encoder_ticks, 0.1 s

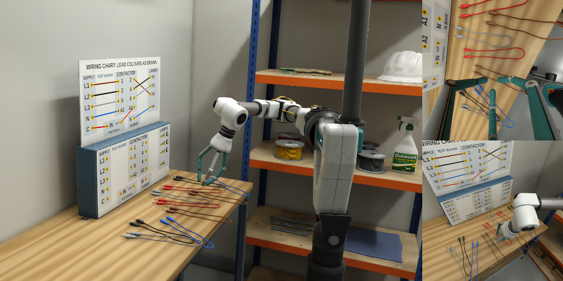R joints 79 78 -72 130 -105 82 77, 443 -279 984, 37 1 -93, -84 44 -32, 27, tips 0 -20 199, 17 10 200, -17 10 200. Torso joints 363. Base. Camera 269 1229 1525, 10 -97 -24, -99 -11 5
2946,2941,1232,3526,856,2980,2929,27,0,-20,199,17,10,200,-17,10,200,363,0,0,2048

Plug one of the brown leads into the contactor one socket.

3026,2887,1144,3541,769,2991,2932,27,0,-20,200,18,10,200,-18,10,200,362,0,0,2048
